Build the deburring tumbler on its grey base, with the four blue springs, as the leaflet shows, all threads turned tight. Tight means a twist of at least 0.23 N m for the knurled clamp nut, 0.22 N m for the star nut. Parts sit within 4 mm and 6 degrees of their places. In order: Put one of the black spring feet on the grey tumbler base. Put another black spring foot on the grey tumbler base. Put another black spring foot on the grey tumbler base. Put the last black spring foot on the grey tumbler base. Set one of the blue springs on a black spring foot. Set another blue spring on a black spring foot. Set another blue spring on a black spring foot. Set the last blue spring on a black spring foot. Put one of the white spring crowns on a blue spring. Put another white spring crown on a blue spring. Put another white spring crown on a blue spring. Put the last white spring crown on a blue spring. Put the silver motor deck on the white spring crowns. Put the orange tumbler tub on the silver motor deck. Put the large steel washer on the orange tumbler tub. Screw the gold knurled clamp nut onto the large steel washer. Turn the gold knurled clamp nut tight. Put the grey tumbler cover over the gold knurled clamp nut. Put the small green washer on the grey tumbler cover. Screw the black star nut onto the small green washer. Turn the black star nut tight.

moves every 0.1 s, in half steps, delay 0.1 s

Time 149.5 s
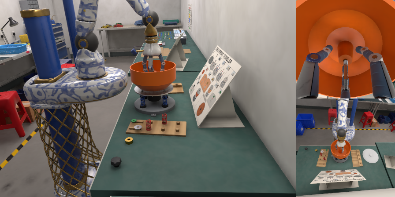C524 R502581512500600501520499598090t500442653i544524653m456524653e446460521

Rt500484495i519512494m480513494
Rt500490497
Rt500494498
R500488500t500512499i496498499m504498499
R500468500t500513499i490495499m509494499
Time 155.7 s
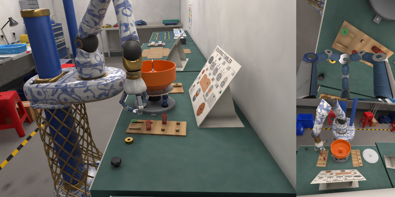C524 R483601452501600500598499482027t500477632i518510632m482510632e463472496

R513410544m504497498
R517414554
R521418561
R522426569
R523432575
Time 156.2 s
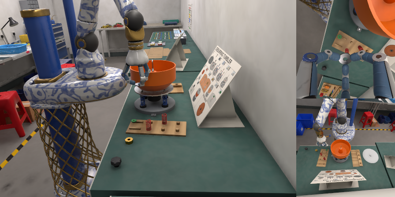C524 R487576465501600500598499482027t500477632i518510632m482510632e446461513

R525438581
R525444583
R528452586
R529458592
R529466594
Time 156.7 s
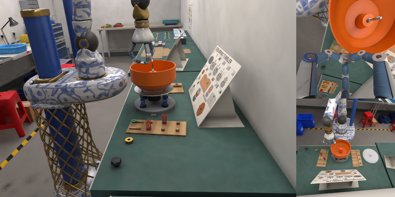C524 R494560487500600499598500482027t500477632i518510632m482510632e429457519

R529474594
R527490580
R521504563
R512512540
R506516521
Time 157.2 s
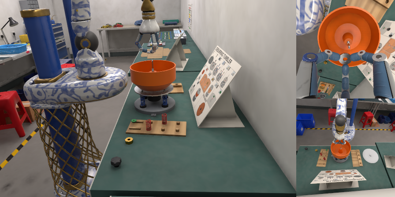C524 R501555510500600499598500482027t500477632i518510632m482510632e428457521

R502512508
R500504502
hold
hold
R502510500
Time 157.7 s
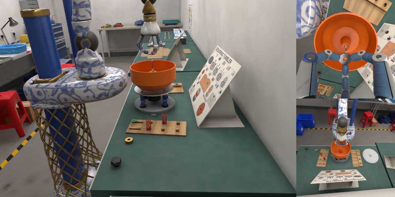C524 R501558513500600500598500482027t500477632i518510632m482510632e429457521

R504520497
R504524497
R502524498
R502526500
R500528500
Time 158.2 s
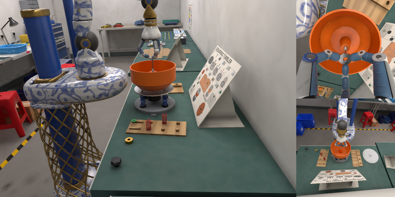C524 R502563512500600500598500482027t500477632i518510632m482510632e433458522

R500540500
R500550500
R500540500
R500522500
hold
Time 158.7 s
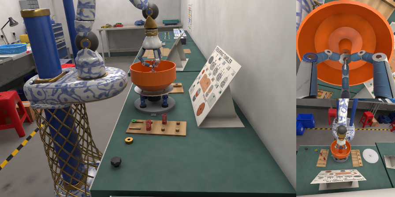C524 R502574512500600500598500482027t500477632i518510632m482510632e440459523

hold
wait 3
R498502500
R498508500
R500510500
R500510500
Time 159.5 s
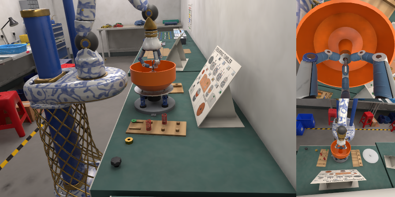C524 R502575512500600500598500482027t500477632i518510632m482510632e441459523

R500512500i498498498m502497498
R500512498i498498499m501498499
R500510500
R500510500m502499499
R500510500t500502499
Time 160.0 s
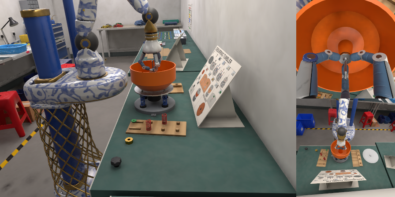C524 R502578512500600500598500482027t500477632i518510632m481509632e443459523

R500508500
hold
R500500500i497498498m504498498
Rt500503499
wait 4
R500500500500498500500t500502499i497499499
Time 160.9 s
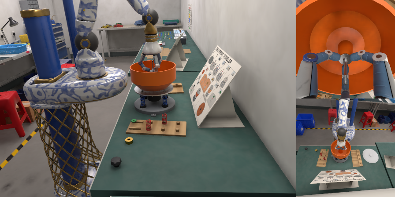C524 R502580512500600500598500482027t500477632i518510632m481510632e445460523

R500498500500494500500t500501500i499500500m501499500
R500496500t500499500i501500500m499500500
R500492498i501501500m499501500
R500476498t500497500i502501500m498501500
R500458500t500493500i507504500m494504500
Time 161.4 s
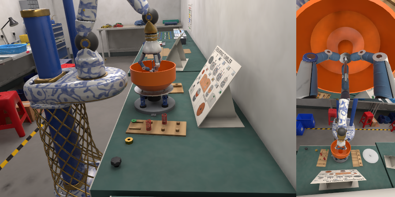C524 R502578512500600500599500485029t500477632i519510632m480510633e444460523

R500438500t500494500i506504500m494504500
R500424500
R499410496500496500500t500499501m498502500
R497410486500490500500
R487446456500482500500
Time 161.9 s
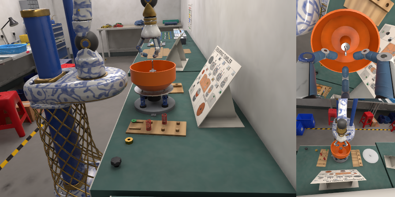C524 R502558511501600500599499487043t500470632i525514632m474514633e431457521

R474490424500476502500
R469520408500474502500
R469534408500472500500
R469542410498472500500
R469546410498472500500
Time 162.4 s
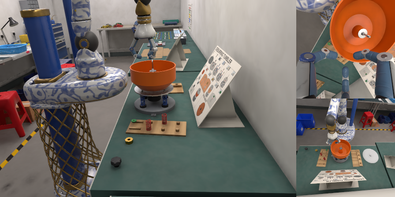C524 R495559490501600501599499510043t500470633i525514632m474514633e428457519

R471548410498474500500
R472550412498474500500
R470552414498472500500
R470554414498472500500
R473556416498474500500
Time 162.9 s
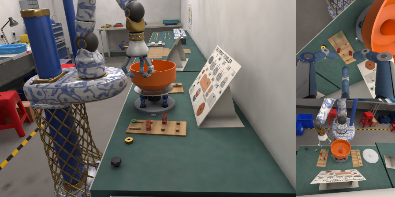C524 R487572466501600501594499535043t500470633i525514632m474514633e441459514

R473560418498474500500
R473562420496472501500
R474566422496472501500
R477570425498474500500
R478576431500474498500
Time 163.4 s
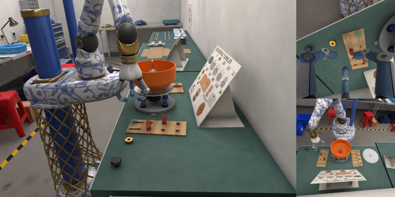C524 R479589445500600501581500558043t500470633i525514632m474514633e456467499

R480582441498474498500
R482586451498476500500
R489578466498484500500
R494566481
R499548494
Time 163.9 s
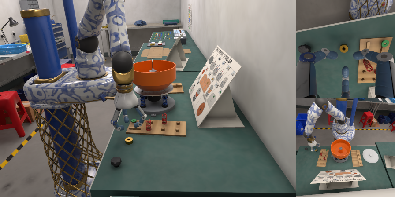C524 R475611431500600501569500573043t500470633i525514632m474514633e462481479

R500530500
R500514500
hold
hold
R498508500
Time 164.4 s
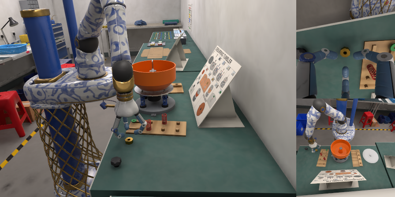C524 R475616431500600500569500573043t500470633i525514632m474514633e464485474

R498520500e509514492
R498534498e511522483
R498540498e508526478
R498532500
R500518500
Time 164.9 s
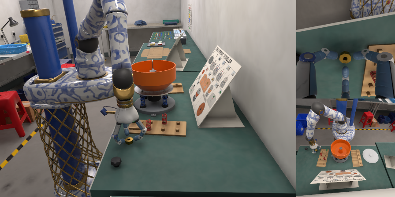C524 R474624431500600501569500573043t500470633i525514632m474514633e465490471

R500508500
R500506500
hold
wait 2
Rt500507500i496498501m505498500
hold
